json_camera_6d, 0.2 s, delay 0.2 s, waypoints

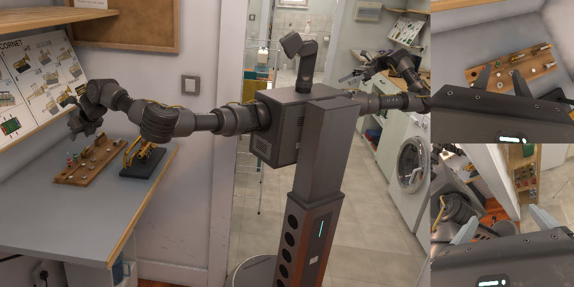R 647 -308 1643, -89 46 9, -3 -26 97, 110. L -514 -30 1263, -51 48 71, 66 -31 68, 46. Base. Camera 699, 5 -90 -43
{"right": {"position": [0.647, -0.308, 1.643], "rotation": [-0.463, -0.852, -0.243, -0.034, -0.257, 0.966], "gripper": 0.110}, "left": {"position": [-0.514, -0.030, 1.263], "rotation": [-0.548, -0.820, 0.164, 0.663, -0.306, 0.683], "gripper": 0.046}, "base": [0.000, 0.000, 0.000]}

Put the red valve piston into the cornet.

{"right": {"position": [0.647, -0.308, 1.644], "rotation": [-0.464, -0.852, -0.242, -0.034, -0.256, 0.966], "gripper": 0.110}, "left": {"position": [-0.553, -0.004, 1.255], "rotation": [-0.588, -0.801, 0.113, 0.585, -0.325, 0.743], "gripper": 0.046}, "base": [0.000, 0.000, -0.001]}
